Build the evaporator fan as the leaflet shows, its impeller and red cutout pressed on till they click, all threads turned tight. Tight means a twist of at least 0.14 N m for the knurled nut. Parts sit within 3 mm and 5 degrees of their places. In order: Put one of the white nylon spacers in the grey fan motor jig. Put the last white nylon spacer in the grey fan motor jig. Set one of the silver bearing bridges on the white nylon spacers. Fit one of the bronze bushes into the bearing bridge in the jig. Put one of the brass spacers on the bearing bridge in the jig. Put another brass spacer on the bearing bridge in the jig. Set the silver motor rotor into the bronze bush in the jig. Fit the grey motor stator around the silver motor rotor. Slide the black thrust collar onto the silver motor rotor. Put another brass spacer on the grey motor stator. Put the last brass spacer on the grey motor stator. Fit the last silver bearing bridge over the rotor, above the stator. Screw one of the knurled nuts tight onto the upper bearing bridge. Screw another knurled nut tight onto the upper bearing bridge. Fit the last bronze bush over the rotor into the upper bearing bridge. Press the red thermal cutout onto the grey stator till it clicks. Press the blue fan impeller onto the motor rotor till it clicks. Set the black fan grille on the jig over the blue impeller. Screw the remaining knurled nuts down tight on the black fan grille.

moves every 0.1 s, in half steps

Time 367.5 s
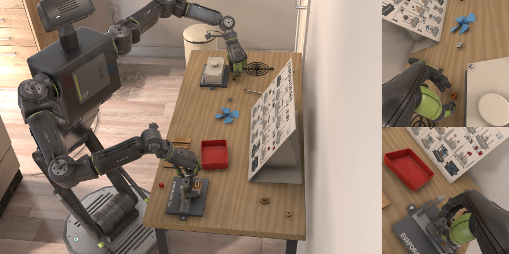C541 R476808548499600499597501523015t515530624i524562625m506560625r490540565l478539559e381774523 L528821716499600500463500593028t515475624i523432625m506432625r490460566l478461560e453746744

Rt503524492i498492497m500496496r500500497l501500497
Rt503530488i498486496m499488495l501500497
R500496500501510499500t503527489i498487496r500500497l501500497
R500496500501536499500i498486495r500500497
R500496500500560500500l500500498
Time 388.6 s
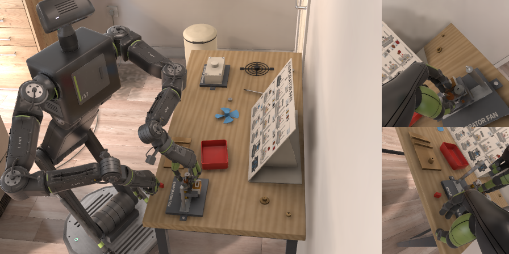C541 R439821538500600500584500554026t515526624i524568625m507568626r490540566l478540559e345775514 L475807541500600500401500515024t515473625i524433626m506434625r490460563l478461558e467756621

Lr500500502l501500501
Rt501498501i500502501m500500499 Lr500500502
Rt500491502i498511502m499492494 Lr500500502
Rt500478502i496525502m498481478
Rt500469499i493532498m499479463
Rt500471497i494526496m502487461
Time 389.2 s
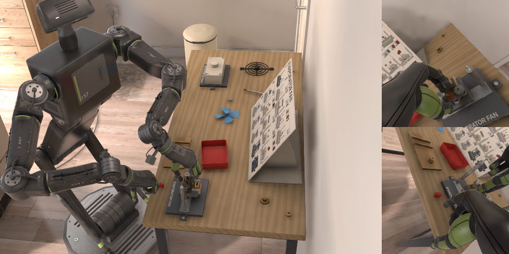C541 R439821538500600500584500554056t515500626i519597626m506546595r490540566l478540559e345775514 L475807541500600500401500515024t515473625i524433626m506434625r490460566l479461559e467756621

Ri495514496m501495473
Rm500499488
Rm500499495
hold
L500484503
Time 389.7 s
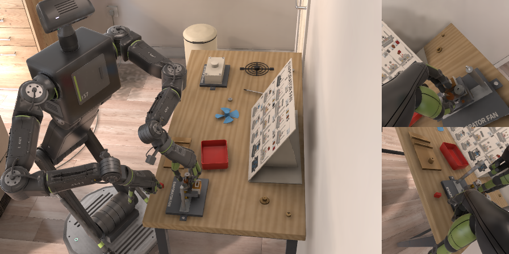C541 R439821538500600500584500554072t515488623i515606624m506544575r490540566l478540559e345775514 L475807541500600500401500515024t515473625i524433626m506434625r490460566l479461559e467756621

Rm500500499 L499460504
R503488508500496500500t501516502i500488502 L502436513499504501500t500505500i500495500m500495500
R509472517500490500500 L507424528499510501500e530458530
R518460528499482501500t500514501i500487501 L513420548500516500500
R524454536499476501500t500509500i500489500 L518420563500522500500
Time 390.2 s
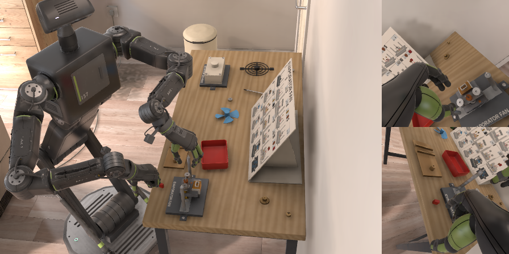C541 R442815542500600500579500561048t515504625i515591626m506544574r490540566l478540559e349774514 L477790547500600500403500524034t515477625i524429626m506429625r490460566l479461559e473748627

R529466543500470500500t500509500i500489500 L522422574500528500500
R533490547500468500500t500511500i500489500 L523426581500532500500
R532516545500470500500t500510500i500489500 L523442587501534501500
R524532539500474500500t500509500i500489500 L525458594501534501500e541486609
R517536529500478500500t500508500i500488500 L525476591500534500500
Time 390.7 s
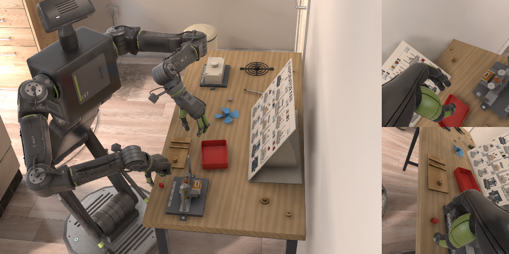C541 R450817552500600500560500580025t515519625i515574626m506544574r490540566l478540559e364776517 L484775570500600500414500552034t515478625i524428626m506429625r490460566l479461559e487742652

R511530521500484500500t500509500i500494500 L523490584500534500500
R508520512500490500500t500509499i500494499 L520502570501528501500
R503508506t500505499i500496499 L514506553501520501500
Ri500495499 L507504531500512500500
Rt500505499i500493499m500500498r500500498l501500499 L502500513500506500500
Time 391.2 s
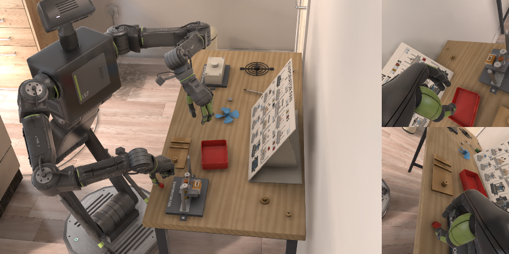C541 R452821555499600500555500584012t515528624i516565625m506544574r490540566l478540559e367778519 L489775584500600500426500568034t515478625i524428626m506429625r490460566l479461559e491744673

Rt500501500i499500500m501500500r499500500l501500500
Rt500505499i500497499m500500499r500500499
Rt499500500i500501500m500500501r500500501
Rt500504499i501495499m500500499r500500499l500500499
Rt500507498i501492498m500500497r500500497l500500497
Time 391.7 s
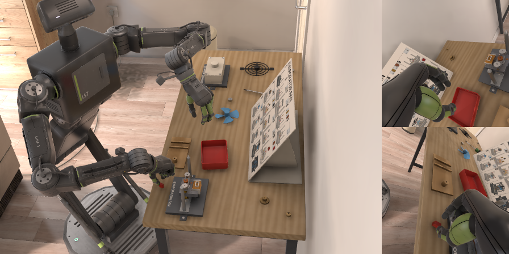C541 R452821554500600500555500584005t515532623i516561624m507544573r490540565l479540558e367778519 L489775584499600500427499568034t515478625i524428626m506429625r490460566l479461559e491745674

Rt500500501i500502501m500500501r500500501l500500501 L497498500
Rt500495502i499506502
Rr500500502l500500502
hold
Rt500499500
R499500501
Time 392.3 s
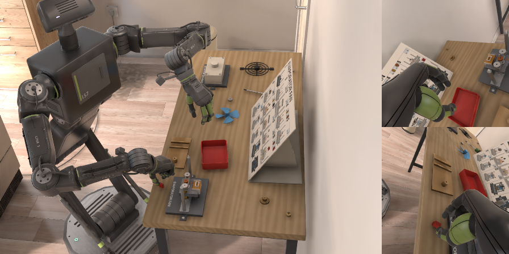C541 R452821554500600500555500584010t515529625i515565626m506544574r490540566l479539559e367778519 L489775584499600500427500568034t515478625i524428626m506429625r490460566l479461559e491745674

R499512501
R499524501
R497524503
R497516503499500499500
R499508501
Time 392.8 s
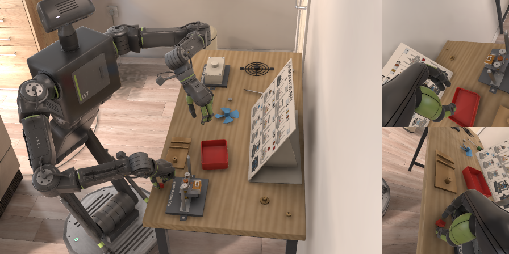C541 R452826555500600500555500584010t515529625i515565626m506544574r490540566l479539559e367780520 L489775584499600500427500568034t515478625i524428626m506429625r490460566l479461559e491745674

hold
hold
Rt500506500i500495500
hold
Rt500506500i501494500
Rt500505500i501494500
